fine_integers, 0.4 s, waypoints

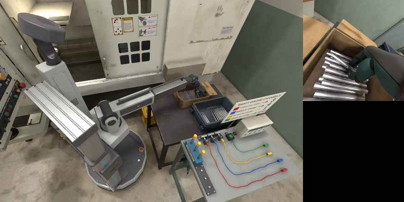R 830 -366 15, -2 2 -100, 63 -78 -3, 16, tips 15 32 122, 23 63 123, 7 63 123, -8 31 78, -19 32 71. Base. Camera -235 -574 1020, 53 38 -76, 62 -79 3
82992,-36559,1483,-29353,-10437,151,1629,1495,3185,12199,2337,6288,12290,654,6341,12314,-846,3136,7837,-1854,3193,7066,0,0,0

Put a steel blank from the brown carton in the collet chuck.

83033,-36598,634,-29359,-10368,109,1675,1505,3172,12200,2337,6306,12307,654,6411,12297,-932,3156,7807,-1810,3217,7026,-3,-3,-3
